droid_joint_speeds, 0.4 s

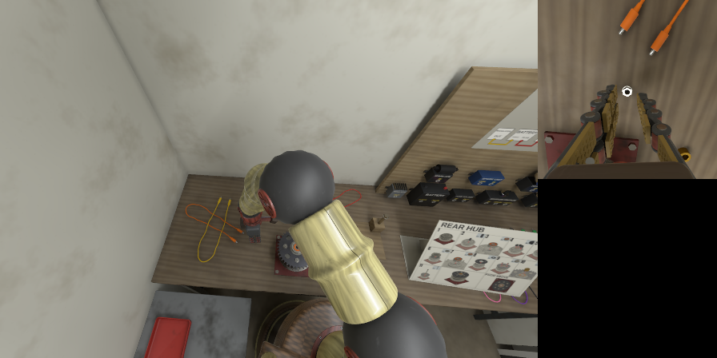R joints -52 22 39 97 -1 22 -61, 335 390 57, -1 -2 -100, 91 41 -1, 26. Torso joints 295. Base. Camera 44 224 975, 53 19 -82, 35 -94 0

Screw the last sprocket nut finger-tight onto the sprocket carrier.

[0.00, 0.03, 0.00, -0.02, 0.00, -0.01, 0.00, 0.81, 0.000, 0.000, 0.000, 0.000]
